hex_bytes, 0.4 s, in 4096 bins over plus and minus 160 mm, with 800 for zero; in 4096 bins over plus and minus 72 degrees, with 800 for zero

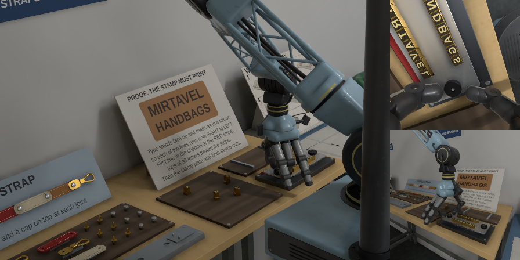R 192 780 1712, 0 100 0, 34 0 -94, 30, tips 0 -29 158, 30 119 162, 0 25 160, -30 117 163. Base. Camera 809, -2 35 94, 100 6 0

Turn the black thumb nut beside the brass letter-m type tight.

8057F979F800800800CED8008008008008137EE8008008008008247E6800800800
